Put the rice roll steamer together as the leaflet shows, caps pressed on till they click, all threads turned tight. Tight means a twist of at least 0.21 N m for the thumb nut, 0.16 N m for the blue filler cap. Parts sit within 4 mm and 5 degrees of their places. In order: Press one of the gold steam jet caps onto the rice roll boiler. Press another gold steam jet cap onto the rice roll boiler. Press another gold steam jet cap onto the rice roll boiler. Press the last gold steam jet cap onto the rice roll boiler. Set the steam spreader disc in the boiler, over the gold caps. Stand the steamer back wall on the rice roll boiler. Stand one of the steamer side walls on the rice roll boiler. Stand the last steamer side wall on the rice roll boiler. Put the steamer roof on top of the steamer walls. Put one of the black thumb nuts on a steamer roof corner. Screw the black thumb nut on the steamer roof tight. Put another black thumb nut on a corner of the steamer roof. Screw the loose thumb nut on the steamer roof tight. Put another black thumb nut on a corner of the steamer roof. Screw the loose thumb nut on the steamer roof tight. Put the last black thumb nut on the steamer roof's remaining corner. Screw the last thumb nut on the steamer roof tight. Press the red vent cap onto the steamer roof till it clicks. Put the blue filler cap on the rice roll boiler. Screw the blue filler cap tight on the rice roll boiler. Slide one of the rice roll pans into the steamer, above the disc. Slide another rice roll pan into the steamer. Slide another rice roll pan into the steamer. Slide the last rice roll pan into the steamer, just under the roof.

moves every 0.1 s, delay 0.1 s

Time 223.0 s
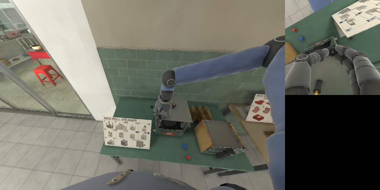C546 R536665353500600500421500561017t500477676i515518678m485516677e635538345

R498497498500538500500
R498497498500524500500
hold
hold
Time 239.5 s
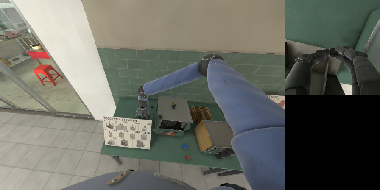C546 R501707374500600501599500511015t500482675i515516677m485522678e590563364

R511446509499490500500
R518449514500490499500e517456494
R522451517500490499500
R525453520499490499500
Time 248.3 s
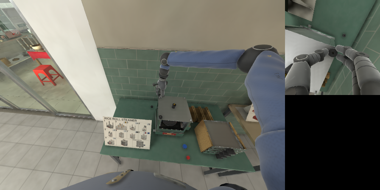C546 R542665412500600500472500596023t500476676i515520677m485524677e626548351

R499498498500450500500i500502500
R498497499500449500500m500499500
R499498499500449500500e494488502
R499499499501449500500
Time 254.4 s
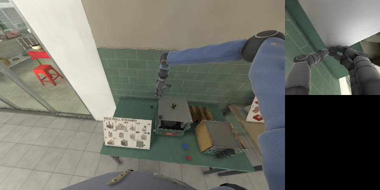C546 R542665412500600500433500426017t500477676i515518677m485514678e622536352

R500497497500551499500
R500497497500551499500
R499497497500551500500e504516499
R499497497500550500500
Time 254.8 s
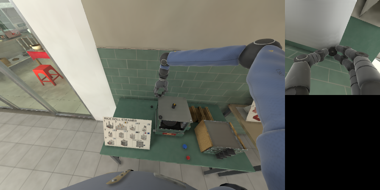C546 R542665412500600500400500492017t500477676i515518677m485515678e624543351

R499497497499550500500
R498497497499550500500e502516500
R498497497500549500500
R498497497500548499500
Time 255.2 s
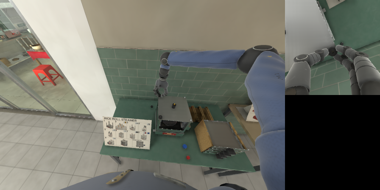C546 R543665412500600500421500561017t500477676i515518677m485515678e626548350

R498497497500548499500e500512501
R497497497500546500500
R497497497500541500500
R497497498500527500500
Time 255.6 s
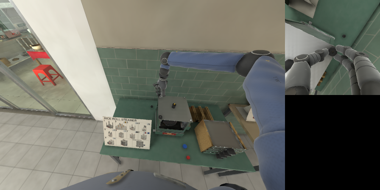C546 R543665412500600500477500597017t500477676i515519677m485515678e627553350

R497497498500511500500
hold
hold
Rt500512495i500490496m500490496e498497502
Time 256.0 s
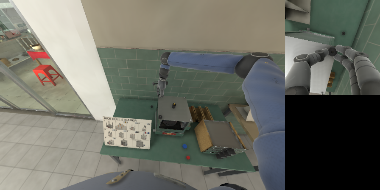C546 R543665412500600500494500600017t500477676i515519677m485515678e627555350

R496497499500498500500t500503499i500498499m500498499e497491503
R496497499500496500500t500499500i500501500m500501500e496489504
R496497499500493500500t500498500i500502500m500502500e497493502
R497497499500479500500t500497500i500503500m500503500e498499501
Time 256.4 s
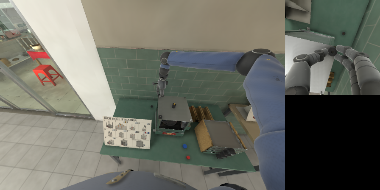C546 R542664412500600500491500600021t500475676i515520678m485516678e626552351

R498498498500463500500t500496500i500504500m500504500
R498499498500453500500
R498499499500449500500t500501500e496489502
R498499499500449500500
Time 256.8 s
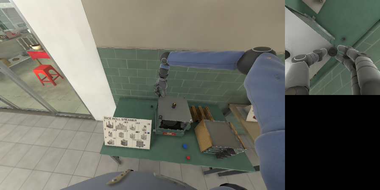C546 R542664412500600500440500580028t500471676i515524678m485521678e626550351

R499498499500449500500t500502500i500502500m500505500e495487502
R499499498500449500500t500500501m500506500
R499498499500449500500t500499500e494486502
R499499499500449500500m500502500
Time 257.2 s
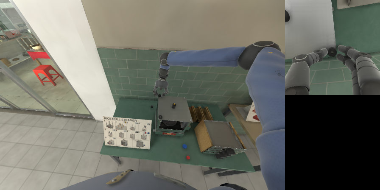C546 R542665412500600500402500519030t500473677i515526678m485525678e624544351

R499498499500449500500e495485501
R499498499500449501500
R499498499500449500500
R499498499500449500500e493487502
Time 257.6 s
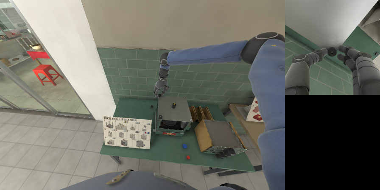C546 R542664412500600500416500446031t500473676i515526678m485526678e622537352

R498498499500449500500
R499498499500449500500e491485502
R499499499500449500500
R499498499500449501500e491484501
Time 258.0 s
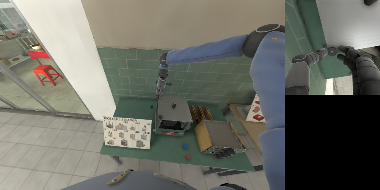C546 R542664412500600500475500403031t500473676i515526678m485526678e619531352

R499498499500449501500
R499498498501449500500
R499499498501449500500t500499501e489483501
R499499499500449500500
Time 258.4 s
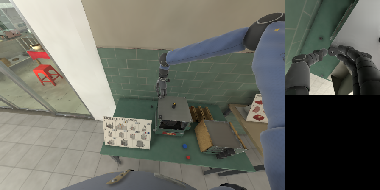C546 R542664412500600500547500412031t500473676i515526678m485526678e615523352

R499498499500449500500
R499498499500449501500e487484501
R499498499500448501500
R499498499500447500500
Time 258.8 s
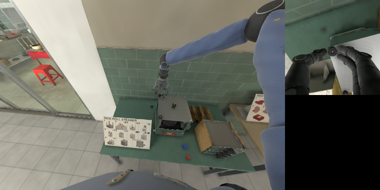C546 R542664412500600500595500468032t500471677i515526678m485526678e610515353

R499499498500446500500
R499498499500448501500
R499498499500453501500e496499501
R499498499500462500500e510514501
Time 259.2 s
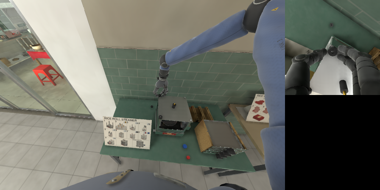C546 R543664412500600500590500543032t500472677i515526678m485526678e604507353

R500499499500478500500
R500499499500492500500
hold
hold
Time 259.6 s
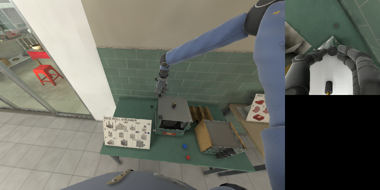C546 R542664412500600500575500566032t500472677i515526678m485526678e606510353

hold
hold
Rt500506500i500496501m500494500
hold
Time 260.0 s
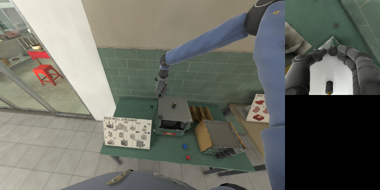C546 R542664412500600500575500566032t500472677i515526678m485526678e606510353

Rt500506500i500495500
Rt500501500i500494500m500494500
Ri500494500m500494500
Rt500500499i500499499
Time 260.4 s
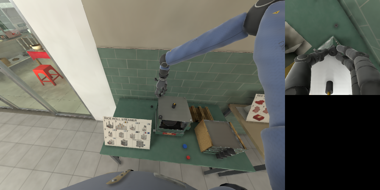C546 R542664412500600500575500566022t500476677i515521679m485519679e606510353

Rt500508497i500496498m500497498
Rt500516494i500491496m500492496
Rt500519494i500488496m500490496
Rt500517494m500489496
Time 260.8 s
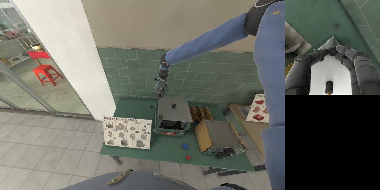C546 R542664412500600500575500566019t500477676i515520678m485518678e606510353

R499498499500510500500i500488496e510515501
R499498500500528500500
R499498500500542500500t500516494i500486495m500488496
R499498500500549499500
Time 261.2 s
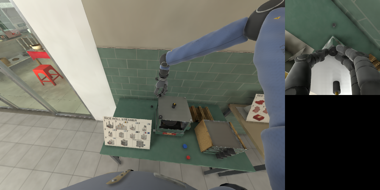C546 R542664412500600499590500544019t500478677i515520678m485518678e609514353

R499498500500551499500t500520492i500484494m500486494
R499498499500552499500t500522491i500483494m500485494
R499498499500552499500
R500498499500551499500e509518500
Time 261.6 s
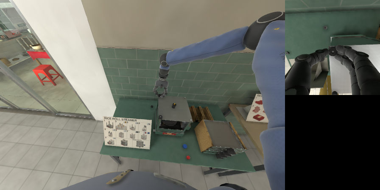C546 R542664412500600499596500472018t500478677i515519678m485517678e615522352

R500498499501552500500i500483493
R500498498500552499500
R500498498500551499500
R499498498500551499500e506518500
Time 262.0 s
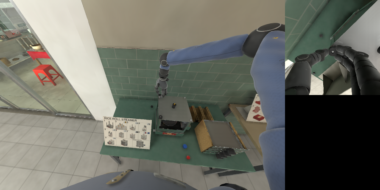C546 R542664412500600500550500414018t500478677i515519678m485517678e620530352

R499498498500552500500
R499498498500551500500
R499498497499552500500e504516500
R499498497499552499500
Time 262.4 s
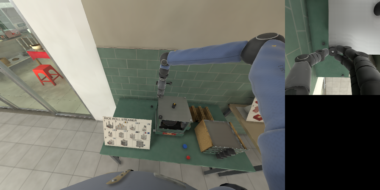C546 R542664412500600500478500402018t500478677i515519678m485517678e623538351

R499498497500551499500
R499497497500550499500
R498497497500550500500e504515499
R498498497499550500500
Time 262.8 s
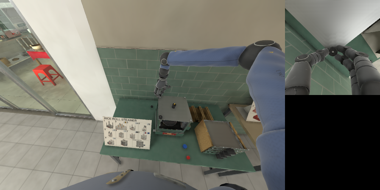C546 R543665412500600500417500444018t500478677i515519678m485517678e625544351

R498497497499549500500
R497497497500549500500e502512500
R497497497500549500500
R497497498500549500500
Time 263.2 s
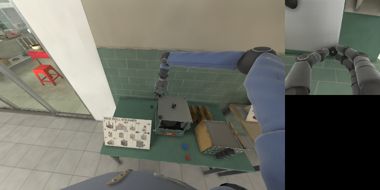C546 R543666412500600500401500513018t500478677i515519678m485517678e626551350

R497497498500549500500
R496497498500549500500e500513501
R496497498500549500500e500511500
R496497499500548500500e499511501
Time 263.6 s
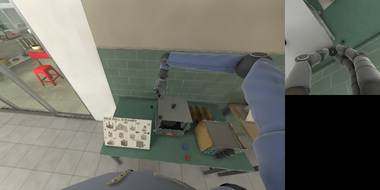C546 R543664412500600500434500575018t500478677i515519678m485517678e627554350

R496497499499545500500e497496501
R496497499500540500500e495478503
R496497499500526500500
Re499491501
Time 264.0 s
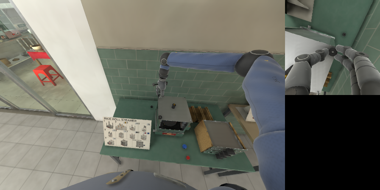C546 R542665412501600500489500599018t500478677i515519678m485517678e626552351

R497497500
hold
R499498499500500500500
hold
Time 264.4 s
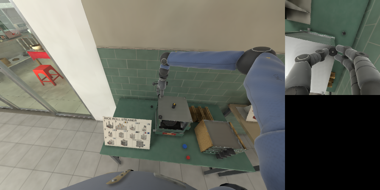C546 R543665412500600499494501600018t500478677i515519678m485517678e626550351

hold
hold
R499499499
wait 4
R498498499500499500500t500512495i500491497m500492497e498498501
R496497499501498500500t500501500i500499500m500499500e498492501
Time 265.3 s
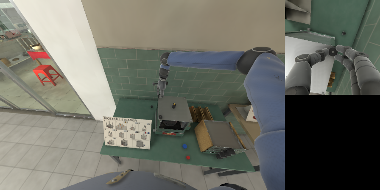C546 R543665412500600499494501600018t500478677i515519678m485517678e626550351

R496497499501497500500t500499500i500501500m500501500e498493501
R497497499500493500500t500498500i500502500m500503500
R497498499500479500500t500497500i500503500m500504500
R498499499500464500500t500495500i500505500m500507500
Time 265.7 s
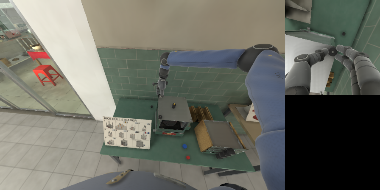C546 R542665412500600500488500599022t500475677i515521678m485519678e625547351

R499499499500454500500t500496499m500507500e497488501
R499498499500450500500t500499499m500505500
R499497499500449500500m500502500
R499499498500449500500i500501500e496487501
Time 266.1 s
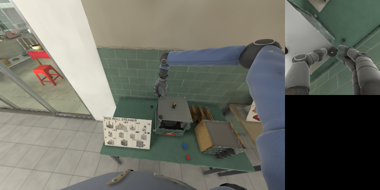C546 R542665412500600500433500574032t500471676i515526678m485526678e624542352

R499498499500449501500
R499498499500449500500e494484501
R499498499501449500500
R498498499500449500500e491484502
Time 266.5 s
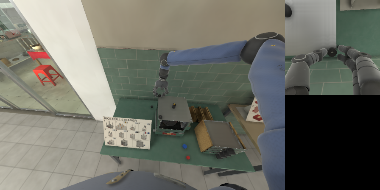C546 R542665412500600500400500509032t500472676i515526678m485526678e622536352

R499498499500449500500
R499499499500449500500
R500499499500449500500e492485501
R499498499500448500500
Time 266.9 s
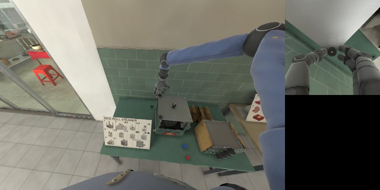C546 R542665412500600500421500439032t500472676i515527678m485526678e619529352

R498498499500448500500e490483501
R498499498500449501500
R499499499501449501500e490483500
R500498499501449500500
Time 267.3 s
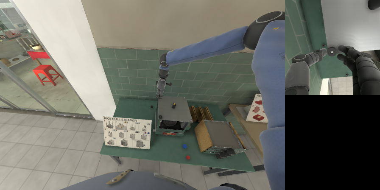C546 R542665412500600500484500401032t500472676i515527678m485526678e614521353

R500498499500449500500
R499498499500448500500e486484501
R499499499500447500500
R499498499500447500500e482482501
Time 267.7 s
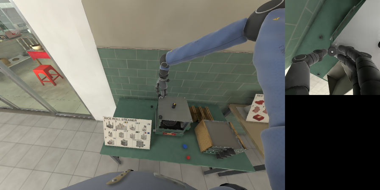C546 R542665412500600500556500417032t500472676i515527678m485526678e608513353

R499498498500447500500
R499498499500447501500e481483500
R499499499500447501500
R499498498500449500500
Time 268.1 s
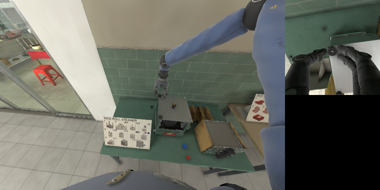C546 R542665412500600500598500481032t500472676i515527678m485526678e600505353

R499498499501451500500
R499499499500456501500e501502501
R499498499500463501500e516516502
R501499499500478500500e515515502
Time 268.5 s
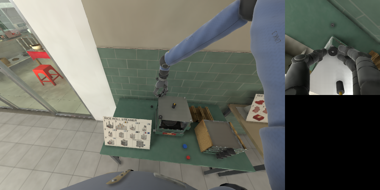C546 R542664412500600500587500550032t500472676i515527678m485526678e595499353

hold
hold
hold
hold
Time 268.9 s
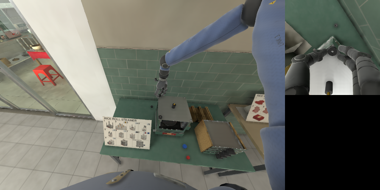C546 R542665412500600500575500566032t500472676i515527678m485526678e598503352

hold
Rt500504500i500494500m500495500
hold
Rt500504500i500494500m500495500
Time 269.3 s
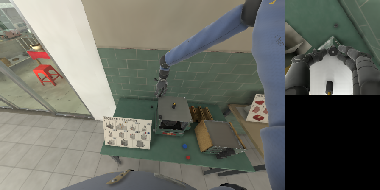C546 R543665412500600500576500565030t500473676i515526678m485526678e599503353

R498498499t500499500i500494500m500495500
Rt500499500i500494500m500495500
Ri500499499m500495500
Ri500497499m500499500
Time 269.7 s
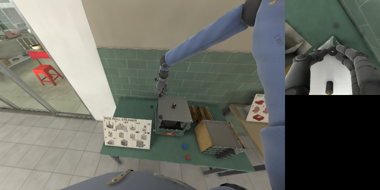C546 R543665412500600500576500565023t500474676i515520679m485519678e598503353

Rt500511497i500489496m500492497
Rt500522492i500481493m500484493
Rt500522491i500480492m500483493
R498498499500510500500e515516501
R497498499500528500500e538541501
R498498499500543500500t500523490i500478491m500482492e543551501
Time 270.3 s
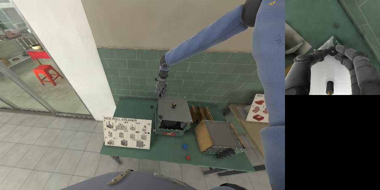C546 R543665412500600500579500562018t500477676i515519678m485517678e601504353

R499498500500550500500t500525488i500475489m500479491
R498498500500552499500t500527488i500474489
R498498500500553499500t500527487i500475489
R499498500500552500500
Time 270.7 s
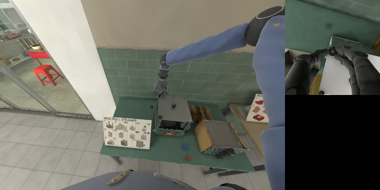C546 R542665412500600500600500499017t500478676i515518678m485516677e613520353

R499498499500551500500e512521499
R500498499500551500500
R500498499500552499500
R500498499500551499500e507518500
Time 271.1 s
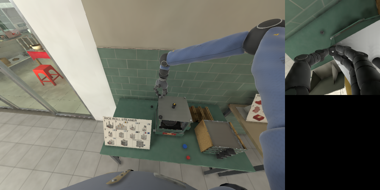C546 R542665412499600500572501431017t500478676i515518678m485515677e619528352

R500497498500551500500
R500497498500551500500
R500498498499552500500e504516500
R499498498499552499500
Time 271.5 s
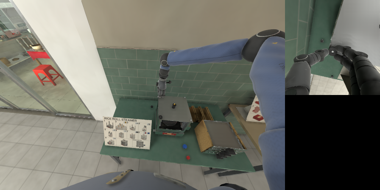C546 R542665412499600501505501400017t500477676i515518678m485515677e622536351

R499497497499551499500
R499497497500551500500
R499497497500550500500e502512500
R499497497499545500500e498498501
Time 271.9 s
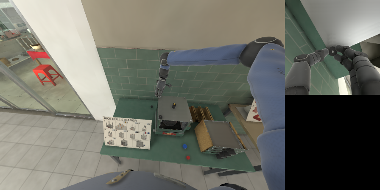C546 R542665412500600500436500424017t500477676i515518678m485515677e624542351

R498497497499540500500e494487502
R498497496500532499500e494488502
R498497496500527499500e497495501
R498497497499524500500e501503500
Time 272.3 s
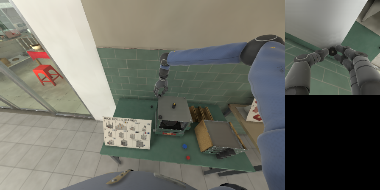C546 R542665412500600501404500472017t500477676i515517678m485515677e623539351

R498497497499523501500
R498497497500523500500
R498497496500524500500e501505500
R497497497500523500500e498500501
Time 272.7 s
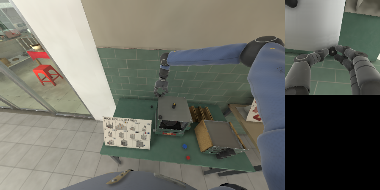C546 R542665412500600500400500507017t500477676i515518678m485515677e623541351

R497497497500523500500
R497497497499523500500m500482492e498499501
R497497497499524500500e495493502
R497497497500523500500e497494501
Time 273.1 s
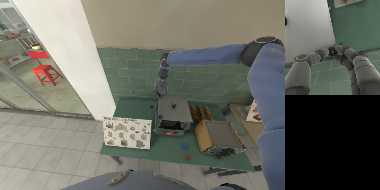C546 R542665412500600500409500541017t500477676i515517678m485515677e623540351

R497497497500523500500
R497497497500523500500
R497497498500524501500
R497497498500524501500e501507500
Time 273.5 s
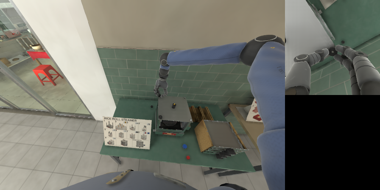C546 R543665412501600500428500569017t500477676i515517678m485515677e623540351

R496497498500523500500e498497501
R496497498500523500500e494490502
R496497498500523500500e497496501
R497497498500523500500e501505500
